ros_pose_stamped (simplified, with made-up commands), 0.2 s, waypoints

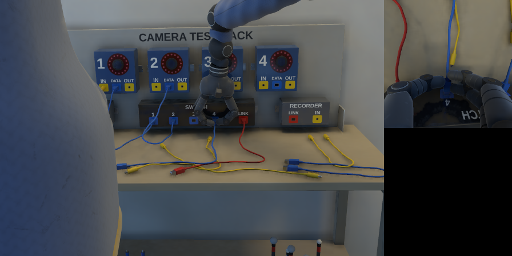R 936 -438 850, 16 8 -98, 12 99 10, 6, tips 0 -17 159, 15 8 160, -15 15 161. Camera -501 -284 1294, 95 -5 -30, -6 -100 -3
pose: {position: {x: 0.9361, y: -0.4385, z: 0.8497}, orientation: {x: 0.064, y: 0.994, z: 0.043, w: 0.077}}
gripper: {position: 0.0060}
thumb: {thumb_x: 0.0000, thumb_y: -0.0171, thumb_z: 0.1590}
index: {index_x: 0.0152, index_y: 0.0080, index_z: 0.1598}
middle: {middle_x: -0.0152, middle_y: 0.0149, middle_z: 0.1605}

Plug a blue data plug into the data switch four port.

pose: {position: {x: 0.9402, y: -0.4385, z: 0.8497}, orientation: {x: 0.064, y: 0.994, z: 0.043, w: 0.078}}
gripper: {position: 0.0000}
thumb: {thumb_x: 0.0000, thumb_y: -0.0011, thumb_z: 0.1500}
index: {index_x: 0.0152, index_y: -0.0035, index_z: 0.1532}
middle: {middle_x: -0.0152, middle_y: 0.0023, middle_z: 0.1538}
